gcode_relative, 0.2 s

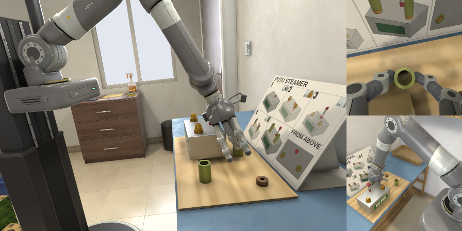R 714 36 862, 41 -4 -91, -9 -100 0, 32, tips 0 -29 175, 30 118 162, 0 26 177, -30 118 162. Base. Camera 612 -682 1179, -16 95 -26, 98 14 -11

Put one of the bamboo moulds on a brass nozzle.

G91 G1 X0.1 Y0.1 Z12.7 A0.0 B0.0 C0.0 S17.2
M100 (thumb) 0.0 1.0 0.4
M100 (index) 0.0 -5.2 4.3
M100 (ring) 0.0 -4.7 4.1
